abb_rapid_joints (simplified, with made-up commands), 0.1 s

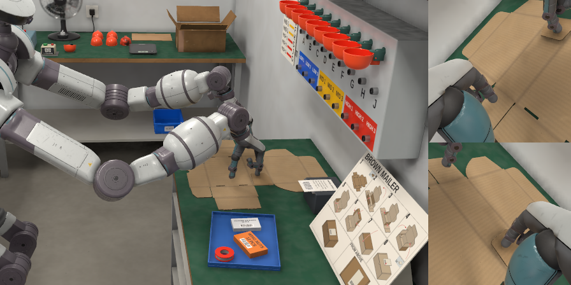R joints 86 15 -35 70 37 -82 5, 934 -84 38, -13 -5 -99, 91 38 -14, 60, tips 22 2 153, 21 111 155, 9 55 93. L joints 86 19 -31 70 39 -85 0, 933 162 53, -15 6 -99, -92 37 16, 62, tips 22 -3 153, 22 -116 154, 9 -54 93. Torso joints 384. Base. Camera 543 -1820 952, 14 90 -41, 99 -14 4
T_ROB_R: MoveAbsJ [86.0,14.7,-35.2,69.8,37.0,-82.0,4.9], v10, fine, tool0;
T_ROB_R: g_MoveTo 59.9;
T_ROB_R: Set_thumb [21.7,2.4,153.4];
T_ROB_R: Set_index [21.2,110.9,154.8];
T_ROB_R: Set_middle [8.7,54.6,92.8];
T_ROB_L: MoveAbsJ [85.6,19.0,-30.9,70.4,38.9,-84.8,0.4], v10, fine, tool0;
T_ROB_L: g_MoveTo 61.9;
T_ROB_L: Set_thumb [21.9,-2.9,153.5];
T_ROB_L: Set_index [21.6,-116.0,154.5];
T_ROB_L: Set_middle [8.5,-54.4,92.6];
Set_torso [384.0];
Set_base [0.0,0.0,0.0];

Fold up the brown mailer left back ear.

T_ROB_R: MoveAbsJ [86.3,14.3,-35.5,68.3,37.1,-82.5,4.5], v60, fine, tool0;
T_ROB_R: g_MoveTo 62.5;
T_ROB_R: Set_index [22.2,116.5,154.0];
T_ROB_R: Set_middle [8.7,54.6,93.1];
T_ROB_L: MoveAbsJ [85.4,21.7,-29.2,69.7,40.9,-84.8,-2.8], v300, fine, tool0;
T_ROB_L: g_MoveTo 60.3;
T_ROB_L: Set_thumb [21.8,-3.3,153.3];
T_ROB_L: Set_index [21.5,-113.0,154.8];
T_ROB_L: Set_middle [8.5,-54.4,92.5];
Set_base [-0.1,0.1,0.0];
